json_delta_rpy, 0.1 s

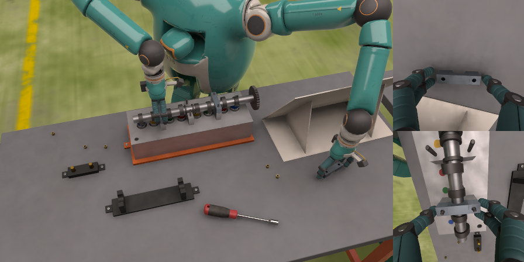R 380 45 152, 0 0 -100, 79 61 0, 70, tips 0 -47 146, 12 44 146, -12 38 147. L 243 612 21, 0 0 -100, 85 -53 0, 90, tips 0 54 146, 12 -53 147, -12 -53 147. Base. Camera 989 505 991, -55 -29 -78, -46 89 -1

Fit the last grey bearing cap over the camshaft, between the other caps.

{"right": {"grip": 0.44, "thumb": {"thumb_x": 0.0, "thumb_y": -2.7, "thumb_z": 0.0}, "index": {"index_x": 0.0, "index_y": 3.9, "index_z": 0.5}}, "left": {"grip": 0.63, "thumb": {"thumb_x": 0.0, "thumb_y": -3.1, "thumb_z": 0.0}, "index": {"index_x": 0.0, "index_y": 5.7, "index_z": 0.0}, "middle": {"middle_x": 0.0, "middle_y": 5.2, "middle_z": 0.0}}}
